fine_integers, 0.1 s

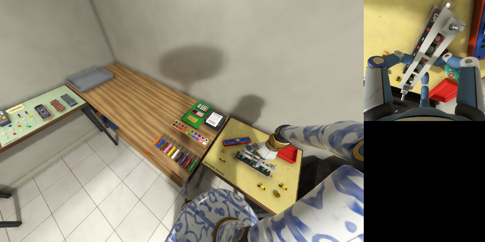R 460 20 851, 0 0 -100, 100 -1 0, 39, tips 0 -31 133, 21 14 132, -21 14 131. Base. Camera 2 196 1504, 51 38 -77, 59 -81 0
46026,1976,85078,22261,22140,10,3858,0,-3063,13276,2116,1435,13170,-2139,1420,13148,0,0,0

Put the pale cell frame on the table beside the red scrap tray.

46043,1981,86628,22356,22039,16,2313,0,-2172,12911,1852,777,12908,-1857,876,12947,-9,-3,2
